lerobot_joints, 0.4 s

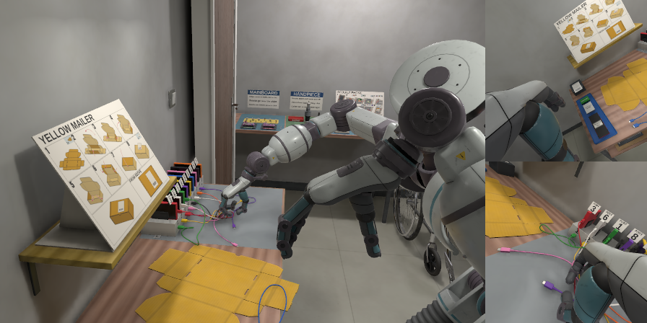R joints 130 74 -126 100 -90 28 -173, 705 -448 39, -4 9 -99, 95 33 -1, 6, tips 24 39 133, 26 78 135, 9 54 93. L joints 25 83 51 130 92 -101 35, 458 449 479, 0 0 -100, -100 0 0, 119, tips 21 14 152, 30 -130 154, 6 -130 154. Torso joints 418. Base. Camera 566 998 825, 7 -94 -35, -100 -8 2
{"right_j1.pos": 130.2, "right_j2.pos": 74.1, "right_j3.pos": -126.2, "right_j4.pos": 100.1, "right_j5.pos": -89.8, "right_j6.pos": 27.9, "right_j7.pos": -172.8, "right_grip.pos": 5, "right_thumb_x.pos": 24.2, "right_thumb_y.pos": 39.1, "right_thumb_z.pos": 133.2, "right_index_x.pos": 26.2, "right_index_y.pos": 77.6, "right_index_z.pos": 135.4, "right_middle_x.pos": 8.9, "right_middle_y.pos": 53.8, "right_middle_z.pos": 93.1, "left_j1.pos": 25.1, "left_j2.pos": 82.8, "left_j3.pos": 51.3, "left_j4.pos": 130.2, "left_j5.pos": 92.3, "left_j6.pos": -101.5, "left_j7.pos": 35.4, "left_grip.pos": 100, "left_thumb_x.pos": 21.4, "left_thumb_y.pos": 13.5, "left_thumb_z.pos": 151.9, "left_index_x.pos": 29.9, "left_index_y.pos": -129.6, "left_index_z.pos": 153.6, "left_middle_x.pos": 5.8, "left_middle_y.pos": -130.1, "left_middle_z.pos": 154.5, "t1.pos": 418.0, "forward.pos": 0.0, "left.pos": 0.0, "turn_left.pos": 0.0}

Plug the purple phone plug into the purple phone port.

{"right_j1.pos": 130.8, "right_j2.pos": 73.7, "right_j3.pos": -127.4, "right_j4.pos": 100.1, "right_j5.pos": -89.6, "right_j6.pos": 27.2, "right_j7.pos": -172.6, "right_grip.pos": 5, "right_thumb_x.pos": 24.0, "right_thumb_y.pos": 38.7, "right_thumb_z.pos": 132.8, "right_index_x.pos": 26.8, "right_index_y.pos": 77.9, "right_index_z.pos": 135.5, "right_middle_x.pos": 8.9, "right_middle_y.pos": 53.5, "right_middle_z.pos": 92.4, "left_j1.pos": 25.0, "left_j2.pos": 82.8, "left_j3.pos": 51.2, "left_j4.pos": 130.2, "left_j5.pos": 92.3, "left_j6.pos": -101.5, "left_j7.pos": 35.3, "left_grip.pos": 100, "left_thumb_x.pos": 21.4, "left_thumb_y.pos": 13.5, "left_thumb_z.pos": 151.9, "left_index_x.pos": 29.9, "left_index_y.pos": -129.6, "left_index_z.pos": 153.6, "left_middle_x.pos": 5.8, "left_middle_y.pos": -130.1, "left_middle_z.pos": 154.5, "t1.pos": 418.2, "forward.pos": 0.0, "left.pos": 0.0, "turn_left.pos": 0.0}
